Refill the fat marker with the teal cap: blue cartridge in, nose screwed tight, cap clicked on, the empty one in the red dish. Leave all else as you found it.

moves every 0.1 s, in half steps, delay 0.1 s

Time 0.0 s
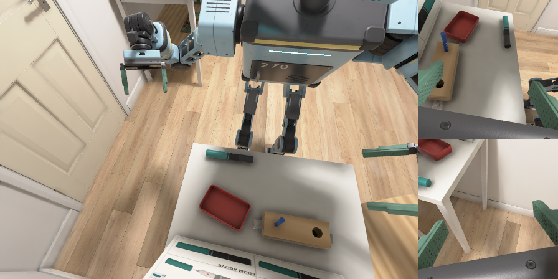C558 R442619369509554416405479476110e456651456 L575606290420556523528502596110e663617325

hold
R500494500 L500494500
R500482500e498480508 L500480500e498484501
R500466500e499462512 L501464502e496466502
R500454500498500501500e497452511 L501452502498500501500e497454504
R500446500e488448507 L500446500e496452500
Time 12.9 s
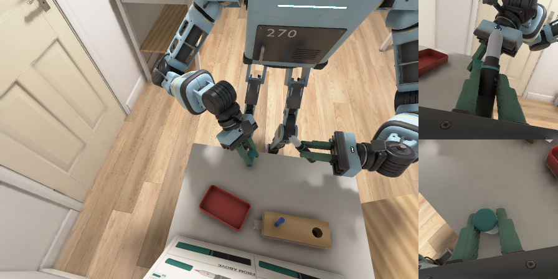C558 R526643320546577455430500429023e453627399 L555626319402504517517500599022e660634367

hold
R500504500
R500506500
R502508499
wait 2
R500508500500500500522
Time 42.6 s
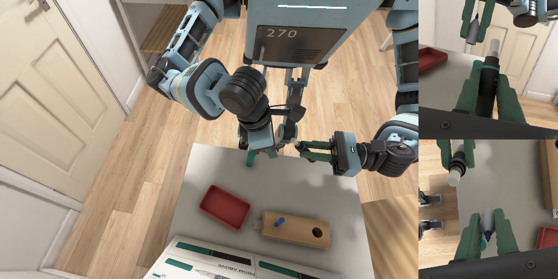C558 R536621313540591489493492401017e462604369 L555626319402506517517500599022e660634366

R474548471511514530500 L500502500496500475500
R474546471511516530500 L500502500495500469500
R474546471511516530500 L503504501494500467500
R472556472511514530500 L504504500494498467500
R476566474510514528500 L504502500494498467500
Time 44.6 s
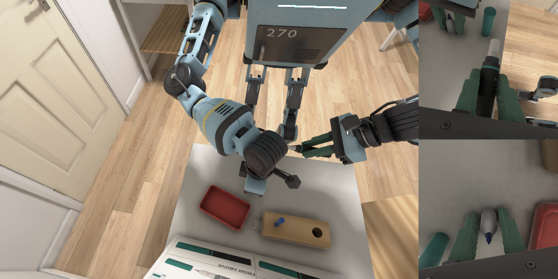C558 R526652302500600500475500403034e476604361 L557628319432572512517500599022e662609344

R500498500
R500494500
R500476500
R502454499
R506430503498498496500
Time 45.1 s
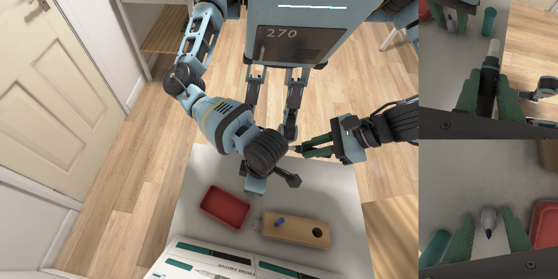C558 R526649302500600500475500403036e476603361 L557627319432572512517500599022e662609344

R510420511497498490500e477460494
R519436524496498479500e466474504
R530460536494496471500
R537476542495496469500
R538478539494496467500
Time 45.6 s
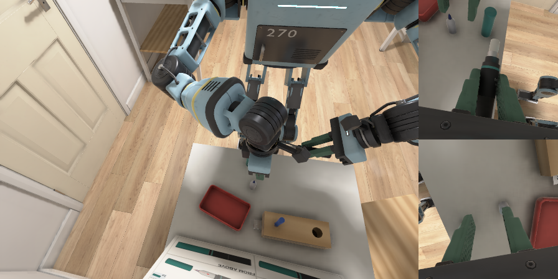C558 R531633308517599496477500403036e469598362 L557628319432572512517500599022e662609344

R536480540494494467500
R535480541492496468500
R534478539493496470500
R532480535494496471500
R522486525496496479500
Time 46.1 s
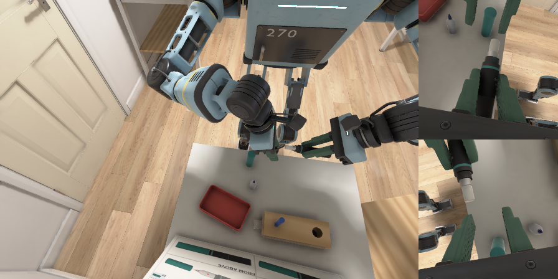C558 R541626319545589491481500402036e462606370 L557627319432572512517500599022e662609344

R514492513498498488500
R507496505
R502500504501500497500
hold
hold
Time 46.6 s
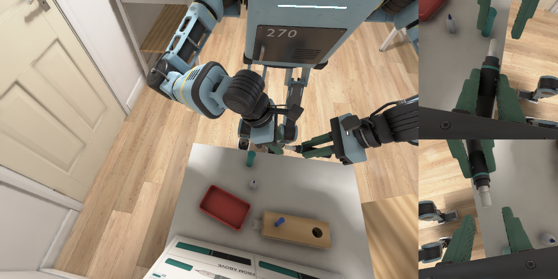C558 R543625322553584491482500402036e460609373 L557628319432572512517500599022e662609344

R512504496
R521508493500498500500
R524508494
R521506496
R512504498
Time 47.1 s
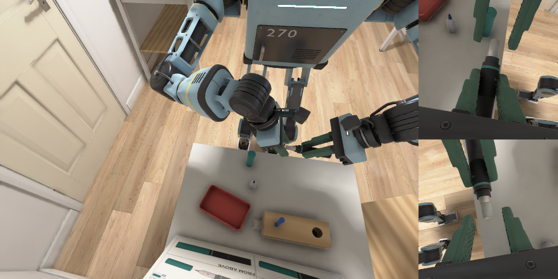C558 R547626321553584491483500401036e462610372 L557628319432572512517500599022e662609344

hold
hold
R500500500498500501464
hold
hold
hold
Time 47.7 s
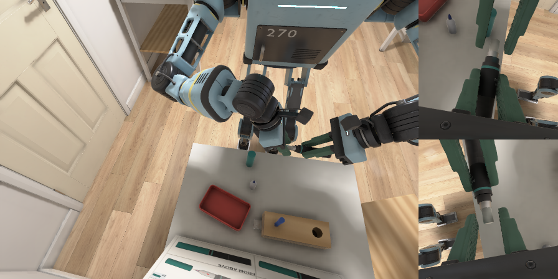C558 R548627321552585490483499401020e464610371 L557627319432572512517500599022e662609344

hold
hold
R497500499
R479498504
R457496509
R436496511
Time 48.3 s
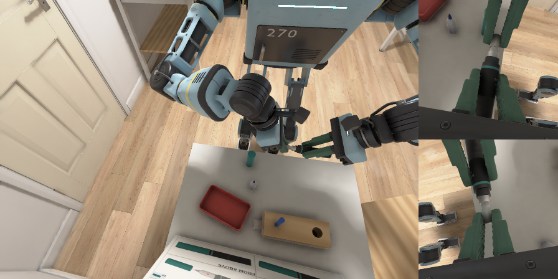C558 R545626321552585490483499401011e462610372 L557628319432572512517500599022e662609344

R423496513
R417494514
R418496506
R422508480503506501500
R425520451503514501500
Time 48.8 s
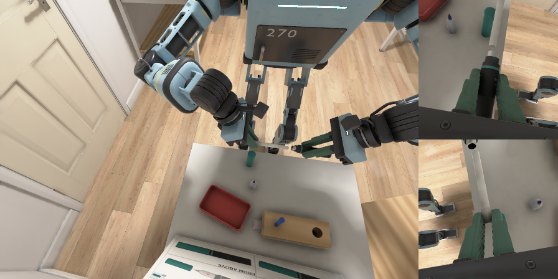C558 R524625323552585490483499402011e449607382 L557627319432572512517500599022e662609344

R430526430500518500500
R434528424498518501500
R436528420498518501500
R437528422498518501500
R441526425498518501500
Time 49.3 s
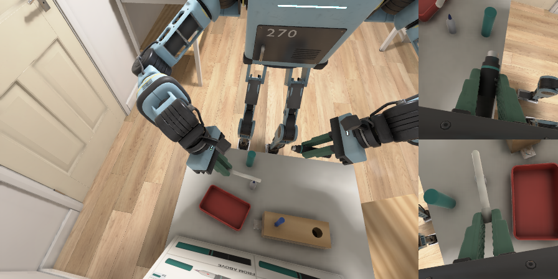C558 R505633304550585483467500405011e447606383 L557627319432572512517500599022e662609344

R446524431498518501500
R461518450498514501500
R476510472
R491504487
R498502496501502502500
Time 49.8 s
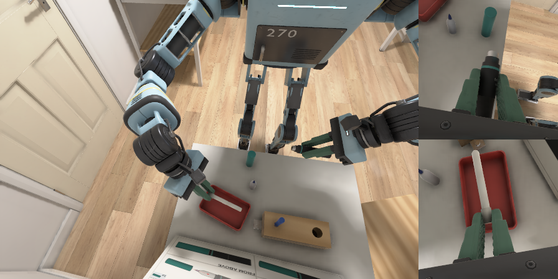C558 R494638291548585477457500410011e451605378 L557627319432572512517500599022e662609344

R502500499
hold
hold
hold
R506526499
R512552498499500498500
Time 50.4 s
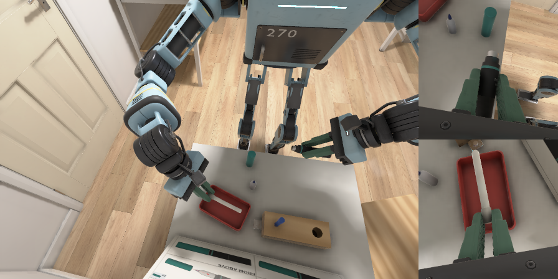C558 R495638290547585477456500410011e451604377 L557628319432572512517500599022e662609344

R510560497 L500500500502500504500
R504550498500500500512 L498500501502500508500
R502528499 L498500501502500517500
R500504500 L496498500504500525500
R500474500 L495500503505500531500
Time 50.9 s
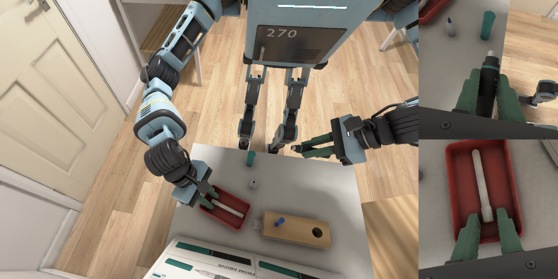C558 R496650290548585477457500410023e454609378 L557627319427567512517500599022e663611346

R504448498500502500517 L495498503506500533500
R519426493499506498500 L496498500507500535500
R539416484496512497500 L496498500507502535500
R560424473495520496500 L496498502504502534500
R574436469496524493500 L496496502504500534500
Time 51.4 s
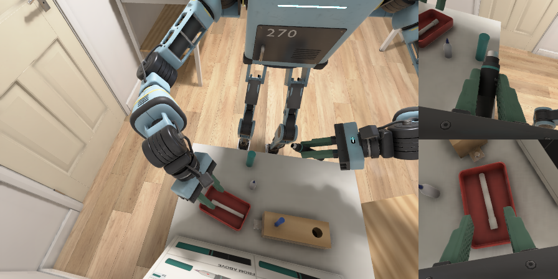C558 R501635288547584473452499412040e453604376 L555627319410541516517500599022e666620355

R583446464494526492500e541498465 L496498502507500535500
R588456461494526492500 L498498501506500533500
R592472459494526492500 L499498498506500529500
R590486460494526492500 L499498498505500522500
R574496469495522494500 L498498501504500516500
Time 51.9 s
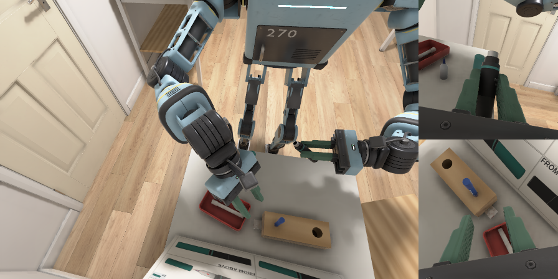C558 R523622278545579458432500426040e465603366 L555626319402511517517500599022e662631364

R553498480496516497500 L499498503500500509500
R526500489 L499500503500500504500
R507500496499502498500
hold
hold
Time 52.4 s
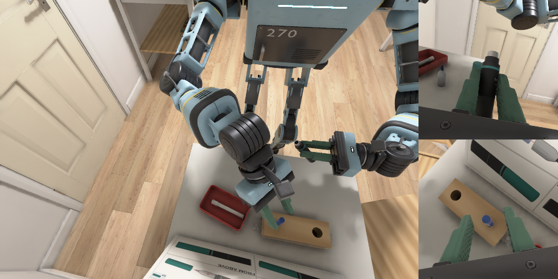C558 R536621273542577451424500435040e473603362 L555626319401503517517500599022e660634367

R504520500
R509538500
R511542499501500502500
R508534498
R506522499
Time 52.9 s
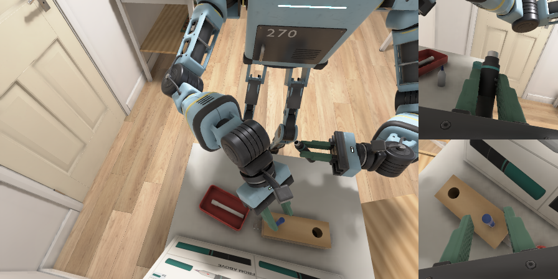C558 R537627273542577451424500435040e474606363 L555626319401503517517500599022e660634367

hold
hold
R500500500500500500460
hold
hold
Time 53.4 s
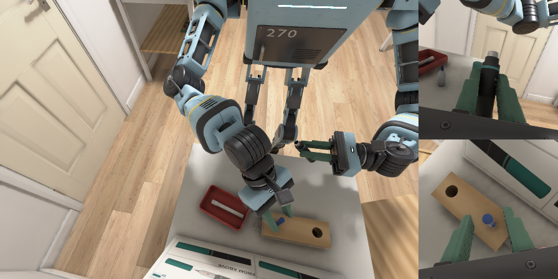C558 R538630273541577451424500435031e475607363 L555626319401503517517500599022e660634367

hold
hold
hold
R500496500
R500476500
R499450503
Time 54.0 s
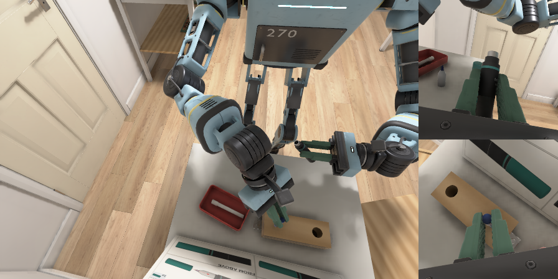C558 R538630273541577451424500435010e475607363 L555626319401503517517500599022e660634367

R498426510498500496500
R499418523497500490500
R498432548498500479500 L500500500
R496458572496500471500
R494472584494498467500e448554561
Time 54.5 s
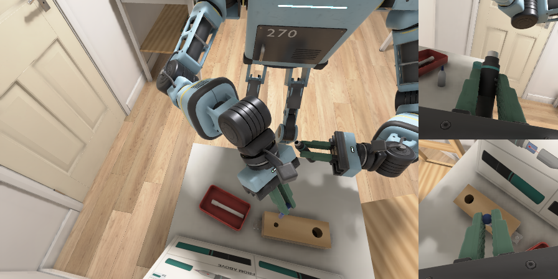C558 R538612278547572450424505436010e469603364 L555626319401503517517500599022e660634367

R495472586495498464500
R496472583495500464500
R494472584493500465500
R495472586495498464500
R495470586495498464500
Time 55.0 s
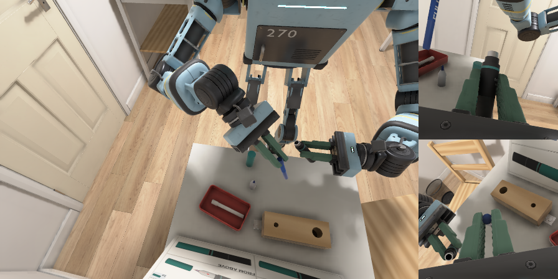C558 R536604301567551446428525435010e456616382 L555626319401503517517500599022e660634367

R496472583493498465500
R497476576494500467500
R508494550497500477500
R518514522498498488500
R514514506
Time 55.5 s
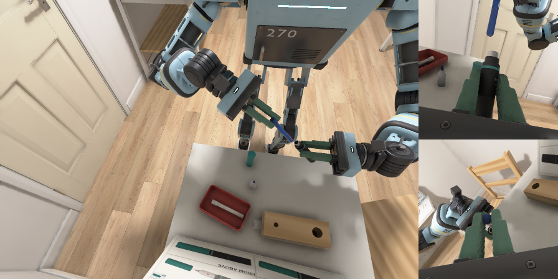C558 R535598322579527444438542433010e450626402 L555626319401503517517500599022e660634367

R505506502499500498500
hold
hold
R504506498501500502500
R508512498
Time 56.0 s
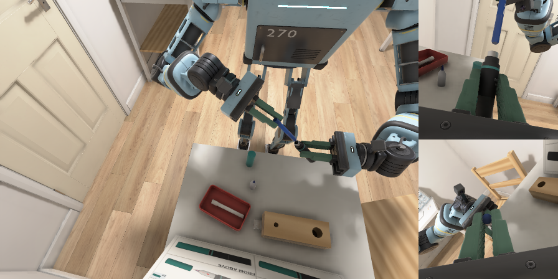C558 R537599323579524444440542432010e451628403 L555626319401503517517500599022e660634367

R508512498
R506510499
R509512500
R512514498
R508510498
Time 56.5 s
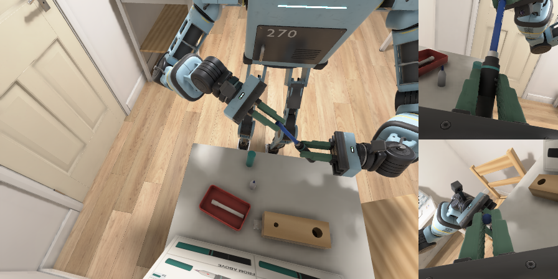C558 R539602322579525445439542433010e453629403 L555626319401503517517500599022e660634367

hold
R500500500
hold
R502502499
R512516498
R527532495
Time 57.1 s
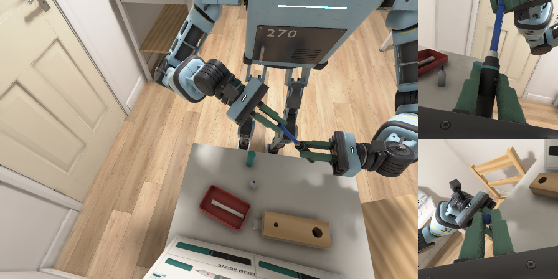C558 R540604322579525444439542433010e454630403 L555626319401503517517500599022e660634367

R537542494
R542546494
R537542494
R529534494501500502522
R515518499
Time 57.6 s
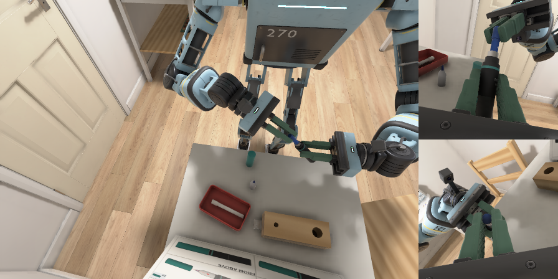C558 R549614320579525445440542432010e462636404 L555626319401503517517500599022e660634367

R504506500500500500500
hold
hold
hold
R490490503502496508508
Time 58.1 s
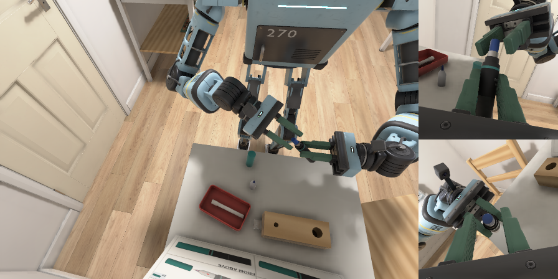C558 R551617320579525445439542433032e463637404 L555626319401503517517500599022e660634367

R478480505504492516500
R471478501505488522500
R470484498506486529500
R472496490508484532500
R477506485508484532500
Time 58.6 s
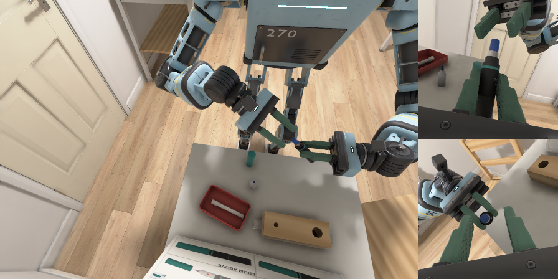C558 R545613320578543454439533428040e457629396 L555626319401503517517500599022e660634367

R479514481507484530500
R480518479507484530500
R480520479508484532500
R480518479508484532500
R479518477507484530500
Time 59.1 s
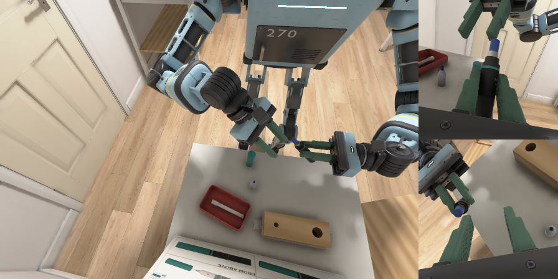C558 R539617315567567469443520420040e455617383 L555626319401503517517500599022e660634367

R479518477505484531500
R479518477506484533500
R479516477508484532500
R477516478507486530500
R478516480507486530500
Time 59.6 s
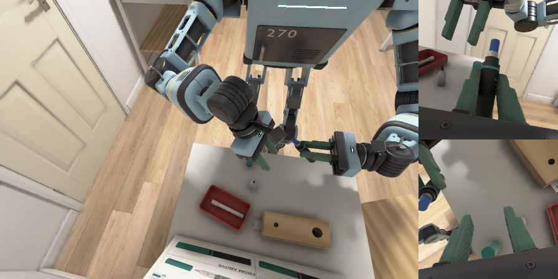C558 R534622308548586483452509413040e459606372 L555626319401503517517500599022e660634367

R478518480507484530500
R480520479507484530500
R479522481506484533500
R480526483506484533500
R486534489507484530500
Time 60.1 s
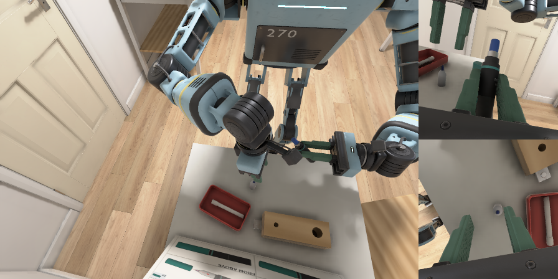C558 R528628303522597494464502407040e466598363 L555626319401503517517500599022e660634367

R488540495506486529500
R492538497504488525500
R496528500503492519500
R496516502501496511500
hold
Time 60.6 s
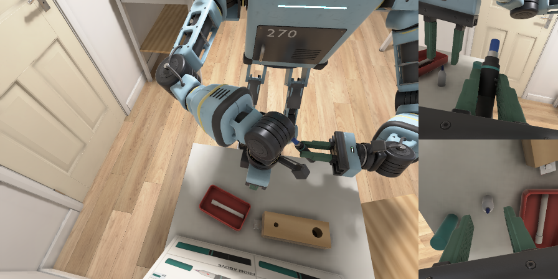C558 R526637302500600500474500403040e473595359 L555626319401503517517500599022e660634367

hold
hold
R500516500
R500532500
R500546500502500499500
R500548500
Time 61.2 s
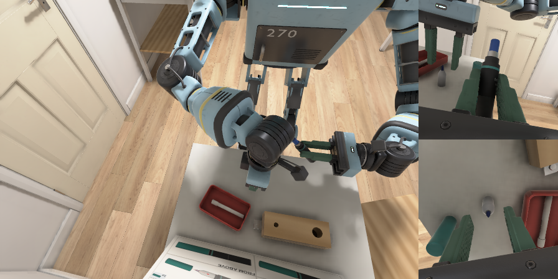C558 R525641302499600499474499403040e473597359 L555626319401503517517500599022e660634367

R500544500
R499534498
R500518500499500498500
R501506502
R500500500
